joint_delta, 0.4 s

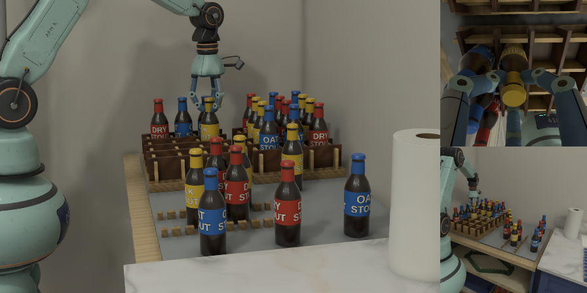R joints -20 26 89 -2 61 142, 501 184 184, 0 0 -100, -51 -86 0, 19, tips 0 -18 145, 15 9 145, -15 8 145. Torso joints 317. Base. Camera 226 -1505 511, 17 95 -25, 98 -18 -3

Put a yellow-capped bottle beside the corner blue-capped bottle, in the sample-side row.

R500504504500491500481t500503498i496496498m504497498 B500500500
